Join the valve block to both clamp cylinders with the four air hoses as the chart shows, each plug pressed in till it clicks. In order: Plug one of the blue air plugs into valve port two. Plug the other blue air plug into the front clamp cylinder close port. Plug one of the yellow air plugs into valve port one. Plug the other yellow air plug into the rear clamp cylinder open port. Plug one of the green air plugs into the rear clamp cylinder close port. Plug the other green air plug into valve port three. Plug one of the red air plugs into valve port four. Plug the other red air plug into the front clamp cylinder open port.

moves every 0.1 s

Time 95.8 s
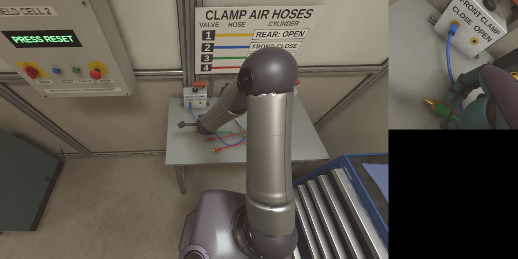C558 R510684365503600500502500600024t515527625i524566625m506566625r490540566l479540559e535551309

R506516500
R510511499
R512506499
hold
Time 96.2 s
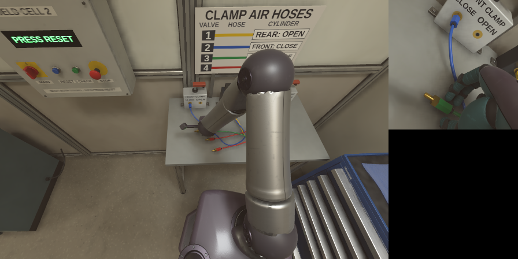C558 R513688365503600500501500600024t515527625i524566625m506566625r490540566l479540559e536554312

R507501499
hold
hold
hold
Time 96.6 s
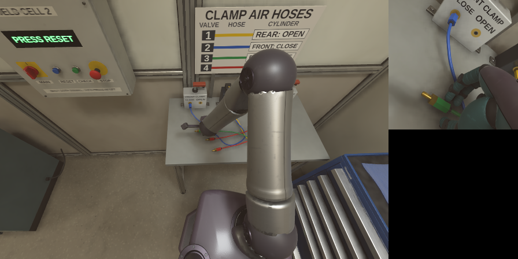C558 R514688365503600500501500600024t516527625i524566625m506566625r490540566l479540559e537554312

R503501499t499506500i500496500m500495500
R504501499
Ri500495500m500495500
R503501498t500506500i500495500m500494500
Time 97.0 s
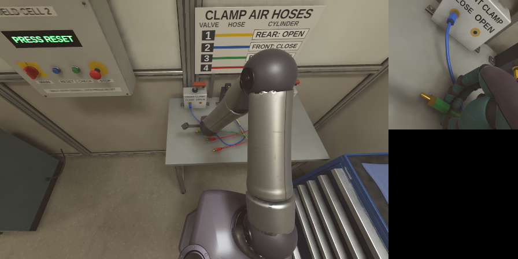C558 R514688365503600499501501600015t516531625i524562625m506561626r490540566l479540559e537554312

Rt499506500i500495500m500494500
Rt499506500i500499500m500494500
Rt499501499m500494500
Rm500494500
